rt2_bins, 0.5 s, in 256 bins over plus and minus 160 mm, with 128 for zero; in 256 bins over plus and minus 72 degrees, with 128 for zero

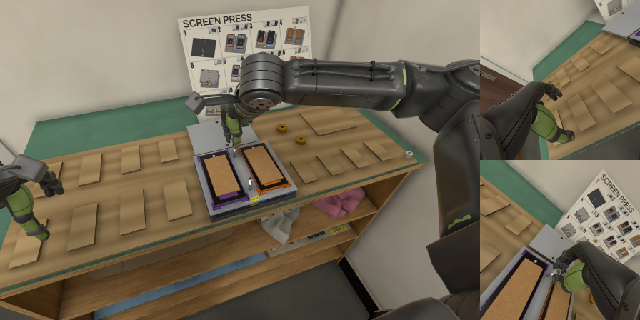R 501 -149 98, 0 -1 -100, 100 1 0, 6, tips 14 36 124, 24 57 125, 6 57 125, -10 43 56, -22 42 51. L 420 222 105, 0 0 -100, -100 0 0, 76, tips 15 -1 124, 24 -92 125, 7 -92 125, -10 -40 66, -22 -39 59. Base. Head -19 46. Camera 98 -26 465, 66 -23 -72, -32 -95 0

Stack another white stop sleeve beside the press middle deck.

0 128 126 124 129 128 128 255 128 128 128 128 128 128 128 128 128 128 128 128 128 128 128 128 128 128 128 128 128 53 128 128 128 128 128 128 128 128 128 128 128 128 128 128 128 128 128 128 128 128
